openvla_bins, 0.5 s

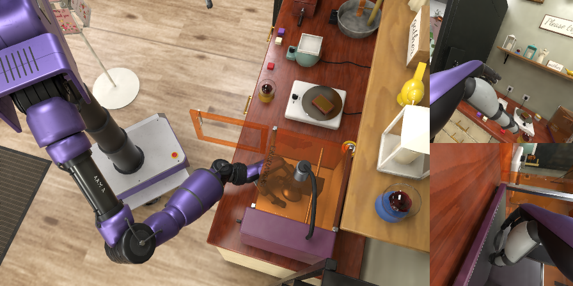R 317 200 1549, 73 66 21, 61 -75 25, 69, tips 26 16 218, 27 147 220, 11 76 129, -17 70 114, -37 68 106. L 54 -667 1590, 58 81 0, -80 57 19, 168, tips 26 18 216, 37 -182 218, 7 -183 219, -22 -184 213, -49 -181 180. Camera 2464, -8 -38 -92

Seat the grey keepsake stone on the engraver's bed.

102 108 128 128 128 128 103 128 129 128 128 128 128 128 128 128 128 128 128 127 128 127 128 128 128 128 128 128 255 128 128 128 128 128 128 128 128 128 128 128 128 128 128 128
